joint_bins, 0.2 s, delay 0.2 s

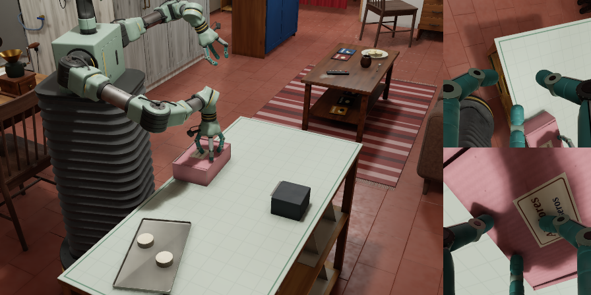R joints 74 22 -89 89 106 -102 -6, 515 -83 91, 2 -1 -100, -27 96 -1, 60, tips 0 -39 147, 32 19 147, -33 19 147. L joints 102 66 -86 127 -142 113 22, 475 344 334, 45 13 -88, 89 -4 45, 50, tips 0 33 146, 29 -16 147, -29 -17 147. Torso joints 413. Base. Camera 875 -1741 1097, -16 85 -50, 98 18 -1

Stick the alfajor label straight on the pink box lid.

131 150 132 166 111 127 142 149 128 132 128 125 125 128 134 125 128 127 128 128 128 128 128 129 91 128 128 128 128 128 128 128 128 128 129 128 128 128
